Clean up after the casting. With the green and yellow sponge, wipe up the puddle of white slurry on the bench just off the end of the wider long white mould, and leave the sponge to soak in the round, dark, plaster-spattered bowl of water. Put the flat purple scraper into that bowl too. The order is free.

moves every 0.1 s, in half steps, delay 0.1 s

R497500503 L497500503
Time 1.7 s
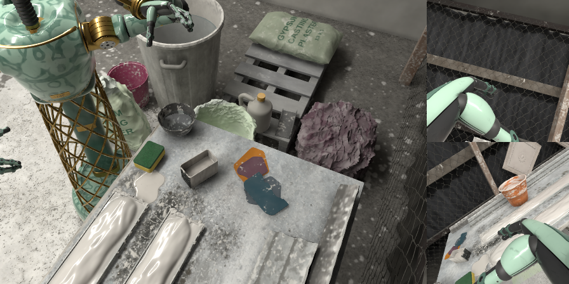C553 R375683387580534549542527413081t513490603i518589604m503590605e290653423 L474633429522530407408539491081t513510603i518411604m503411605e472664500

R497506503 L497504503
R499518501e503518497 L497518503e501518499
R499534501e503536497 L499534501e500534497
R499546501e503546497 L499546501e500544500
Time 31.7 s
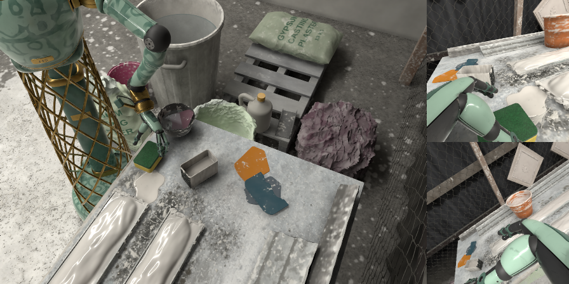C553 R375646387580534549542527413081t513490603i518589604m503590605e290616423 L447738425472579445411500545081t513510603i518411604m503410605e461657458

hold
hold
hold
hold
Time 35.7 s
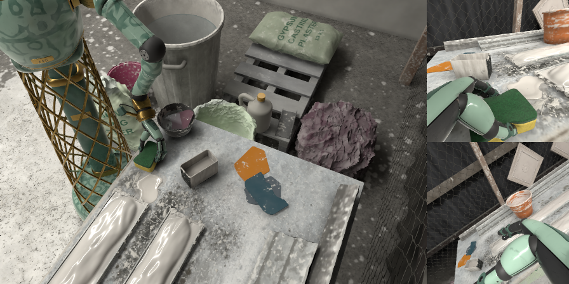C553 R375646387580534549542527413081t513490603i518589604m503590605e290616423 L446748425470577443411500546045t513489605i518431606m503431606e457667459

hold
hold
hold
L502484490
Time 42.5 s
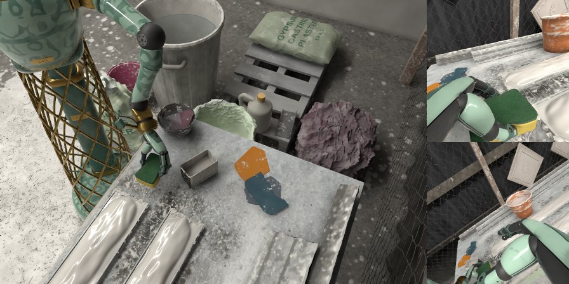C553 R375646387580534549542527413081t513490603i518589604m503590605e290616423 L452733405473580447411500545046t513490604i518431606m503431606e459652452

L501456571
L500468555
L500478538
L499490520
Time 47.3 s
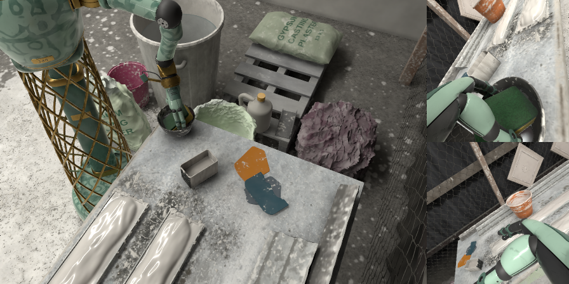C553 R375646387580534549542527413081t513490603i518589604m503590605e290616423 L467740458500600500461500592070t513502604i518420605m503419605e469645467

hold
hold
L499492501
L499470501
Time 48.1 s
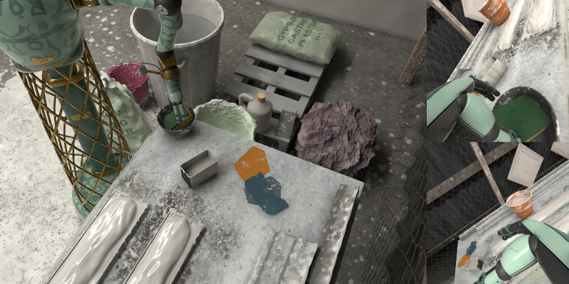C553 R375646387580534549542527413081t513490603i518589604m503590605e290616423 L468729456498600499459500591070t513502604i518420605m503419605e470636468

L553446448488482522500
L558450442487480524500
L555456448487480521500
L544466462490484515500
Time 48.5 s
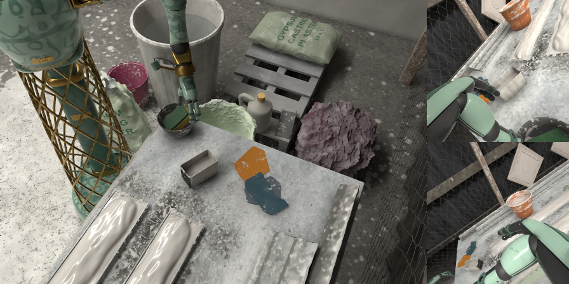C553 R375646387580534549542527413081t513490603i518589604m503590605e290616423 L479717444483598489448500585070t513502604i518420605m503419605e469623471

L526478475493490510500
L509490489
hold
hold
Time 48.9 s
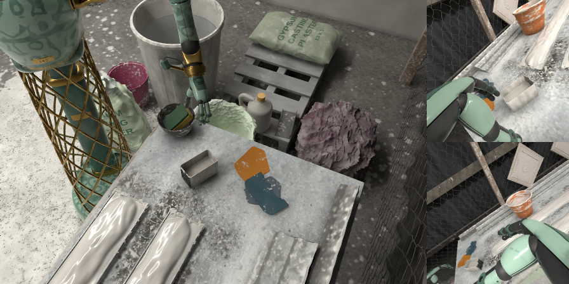C553 R376646387580535549542527413081t513490603i518589604m503590605e290616423 L484713440477596484443500582070t513502604i518420605m503419605e469621475

L496498501500500500500
hold
hold
hold
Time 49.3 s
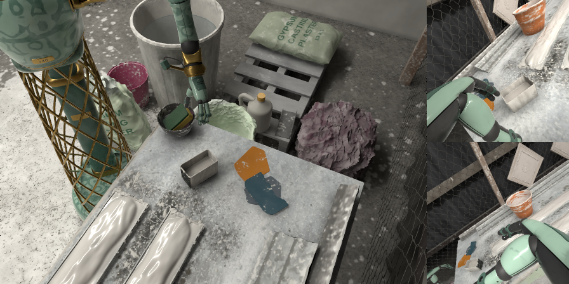C553 R375646387580534549542527413081t513490603i518589604m503590605e290616423 L484713440477596484443500582070t513502604i518420605m503419605e469621475

hold
hold
L497498503
hold
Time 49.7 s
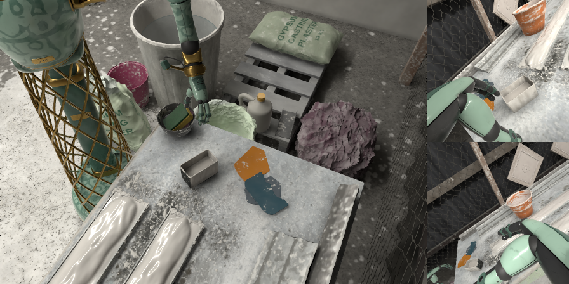C553 R375646387580535549542527413081t513490603i518589604m503590605e290616423 L484713440477596484443500582070t513502604i518420605m503419605e469621475

hold
hold
hold
hold
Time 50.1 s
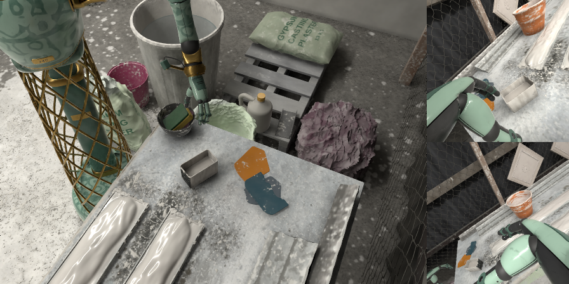C553 R375646387580535549542527413081t513490603i518589604m503590605e290616423 L484713440477596484443500582070t513502604i518420605m503419605e469620475

hold
hold
hold
hold
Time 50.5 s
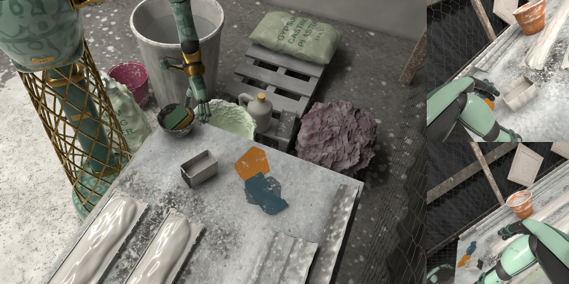C553 R375646387580535549542527413081t513490603i518589604m503590605e290616423 L484713440477596484443500582070t513502604i518420605m503419605e469620475

hold
hold
hold
hold
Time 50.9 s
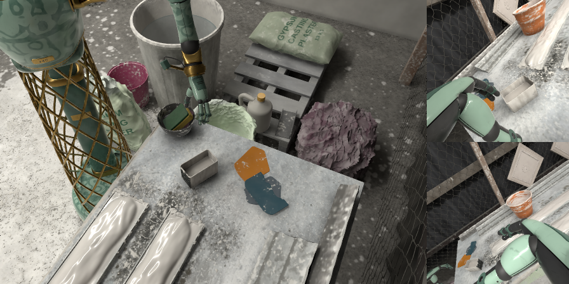C553 R375646387580535549542527413081t513490603i518589604m503590605e290616423 L484713440477596484443500582070t513502604i518420605m503419605e469620475

hold
hold
hold
hold
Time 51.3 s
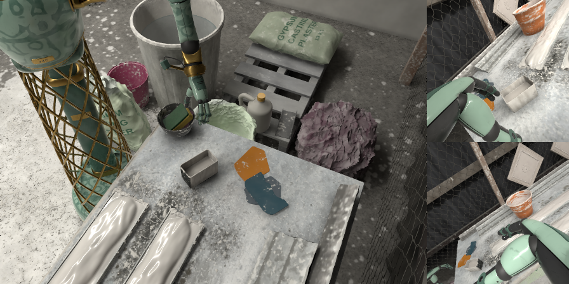C553 R375646387580535549542527413081t513490603i518589604m503590605e290616423 L484713440477596484443500582070t513502604i518420605m503419605e469620475

done
